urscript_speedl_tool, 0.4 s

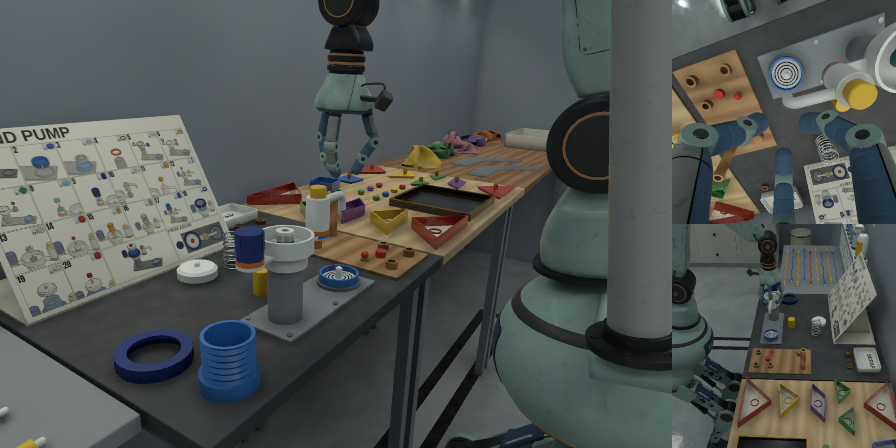R 14 159 793, -1 100 1, -99 -1 -16, 33, tips 0 -25 147, 21 12 147, -22 12 146. Base. Camera 376, 1 31 95, 100 -4 0

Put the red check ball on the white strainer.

speedl(in_tool([-0.166, -0.132, 0.136, 0.00, 0.05, 0.49]), a=5)
rq_move(195)
set_thumb([0.000, 0.000, 0.000])
set_index([0.000, 0.000, 0.000])
set_middle([0.000, 0.000, 0.000])
set_base([0.000, 0.000, 0.000])
